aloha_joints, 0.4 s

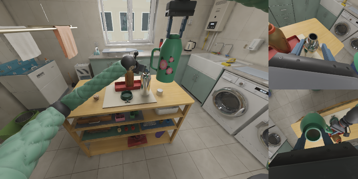R joints 132 53 -98 106 -59 107 -119, 638 -284 533, 0 0 -100, 9 100 0, 51. L joints 68 18 -58 110 42 -69 -146, 800 -179 287, 61 -60 -51, -70 -71 0, 60. Torso joints 646. Base. Head -8 35. Camera 151 -16 572, 81 -11 -58, -14 -99 0
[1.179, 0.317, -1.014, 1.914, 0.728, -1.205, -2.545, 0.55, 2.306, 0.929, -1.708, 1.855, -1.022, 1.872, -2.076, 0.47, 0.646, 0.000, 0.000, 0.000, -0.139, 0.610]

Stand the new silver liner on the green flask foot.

[1.179, 0.309, -1.018, 1.898, 0.726, -1.197, -2.550, 0.55, 2.306, 0.929, -1.707, 1.854, -1.022, 1.872, -2.076, 0.38, 0.646, 0.000, 0.000, 0.000, -0.138, 0.609]
